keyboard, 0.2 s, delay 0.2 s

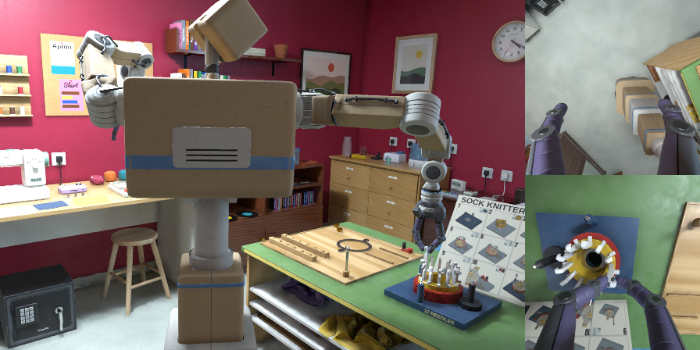R 507 448 1243, 0 100 0, -62 0 78, 7, tips 0 -13 146, 0 11 146. L -469 175 1597, 0 100 0, 99 0 12, 126, tips 0 75 146, 0 -74 147. Base. Camera 1380, 0 19 98, 100 -2 0

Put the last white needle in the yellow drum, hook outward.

R> f3 x7
